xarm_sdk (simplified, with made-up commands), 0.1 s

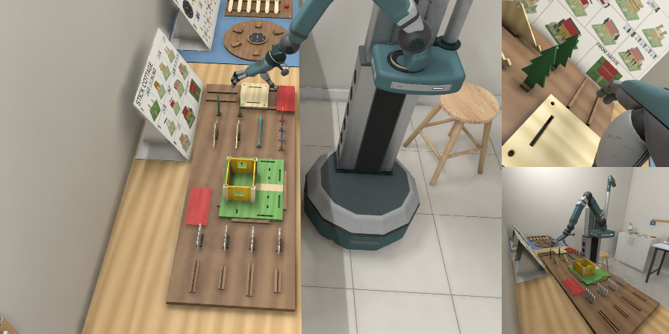R 69 -543 72, 0 -3 -100, -1 -100 3, 96, tips 15 -36 106, 21 129 107, 5 130 108. Base. Camera 1470 -483 1258, -65 -3 -76, -6 100 1
arm.set_servo_cartesian([69.3, -543.3, 72.4, 178.0, 0.0, -0.6])
arm.set_gripper_position(850)
arm.move_thumb(15.1, -36.3, 106.5)
arm.move_index(21.1, 129.4, 106.9)
arm.move_middle(4.5, 130.4, 108.1)
base.move(0.0, 0.0, 0.0)

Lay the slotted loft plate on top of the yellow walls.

arm.set_servo_cartesian([66.2, -542.5, 57.3, 178.0, 0.1, -0.7])
arm.move_thumb(15.2, -26.8, 114.5)
arm.move_index(21.2, 118.3, 116.4)
arm.move_middle(4.5, 119.0, 117.6)
base.move(-0.1, 0.0, 0.0)
